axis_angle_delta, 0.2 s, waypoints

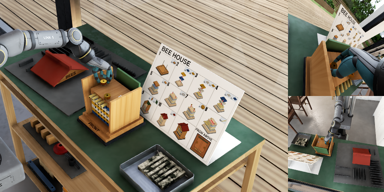R 578 -16 172, 0 0 -100, 70 -72 0, 13, tips 12 22 104, 13 59 105, 5 38 54. Base. Camera -164 -1167 1131, 51 61 -60, 78 -63 1

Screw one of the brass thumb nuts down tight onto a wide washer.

position: -0.1 0.0 0.0; rotation: 0.01 -0.01 1.00 30.0; gripper: 1.6; thumb: 0.0 -0.3 0.0; index: 0.0 0.0 0.0; middle: 0.0 -0.1 0.3
base: 0.0 0.0 0.0
